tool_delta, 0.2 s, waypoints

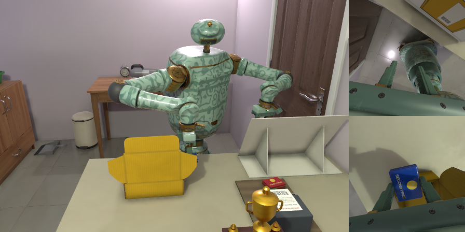R 46 579 1017, 1 100 0, 7 0 -100, 55. L 435 600 1346, -10 99 11, -93 -6 -35, 44. Base. Camera 1490, -1 37 93, 100 2 0

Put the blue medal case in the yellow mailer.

R422510510500499502495 L500500500501501500500 B500500500
